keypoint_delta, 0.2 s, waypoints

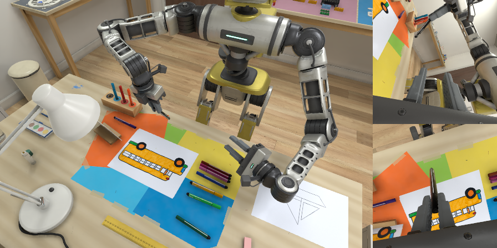R -115 597 596, 21 97 9, 83 -13 -54, 12. L 146 606 440, -60 6 80, 37 -86 34, 28. Base. Camera 777, 0 75 66, 100 1 0

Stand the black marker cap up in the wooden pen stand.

R463497551485503473463508483 L504495498 B500500500
